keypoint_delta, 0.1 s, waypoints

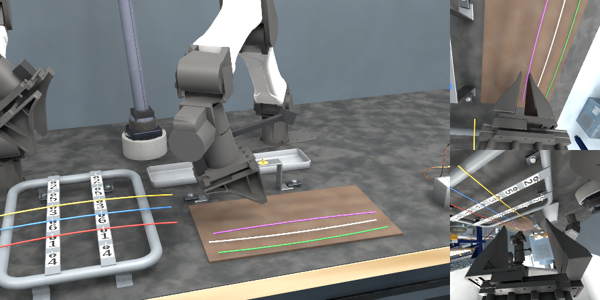R -341 384 958, 63 78 8, -4 -7 100, 75. L 54 468 896, 27 96 5, 25 -2 -97, 13. Camera 1377, -1 39 92, 100 2 0

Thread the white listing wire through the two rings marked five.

R500501500499500500500500500 L547523471552477513552477513
